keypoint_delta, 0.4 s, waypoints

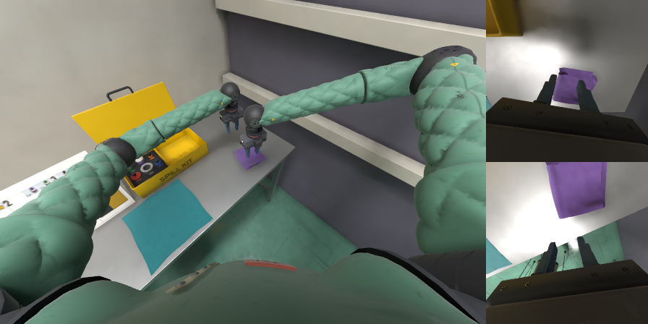R 45 590 510, -1 100 0, 85 0 52, 40. L -57 591 680, 0 100 0, 85 0 52, 40. Base. Head -5 52. Camera 753, 0 79 61, 100 0 0

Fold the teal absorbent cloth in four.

R501500500499500500499500500 L500500500500500501500500501 B487505554
